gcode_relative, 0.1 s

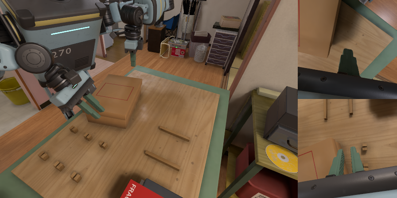R 545 -147 142, 45 35 -82, 40 -90 -16, 16. L 388 158 145, -1 0 -100, -55 84 0, 0. Base. Camera 873 -297 477, -49 59 -64, 75 66 4

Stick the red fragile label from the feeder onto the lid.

T1 G91 G1 X12.5 Y-8.1 Z1.1 A2.9 B1.0 C-2.2 S44.3
T2 G91 G1 X4.1 Y17.4 Z3.9 A-0.1 B0.0 C1.9 S0.2
